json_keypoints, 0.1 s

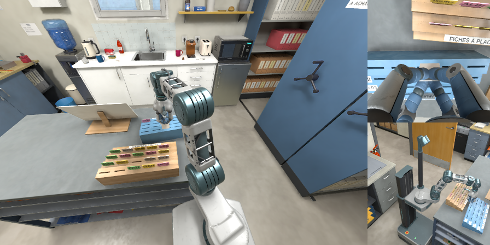R 574 219 187, 0 1 -100, 61 79 0, 3, tips 0 -11 157, 11 0 157, 0 11 157, -11 0 158. Base. Camera 21 156 704, 71 -6 -70, -9 -100 0
{"arm": {"points": [574.1, 218.0, 307.1, 566.7, 209.8, 187.1, 580.6, 227.6, 187.2], "thumb": [0.0, -10.5, 157.5], "index": [11.3, 0.0, 156.7], "middle": [0.0, 11.0, 157.1], "ring": [-11.0, 0.0, 157.6]}, "base": [0.0, 0.0, 0.000]}

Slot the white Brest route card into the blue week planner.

{"arm": {"points": [615.0, 180.4, 303.0, 609.5, 173.0, 182.9, 621.7, 188.9, 183.1], "thumb": [0.0, -1.1, 152.7], "index": [-2.5, 0.0, 148.7], "middle": [0.0, -3.8, 148.6], "ring": [4.9, 0.0, 148.9]}}
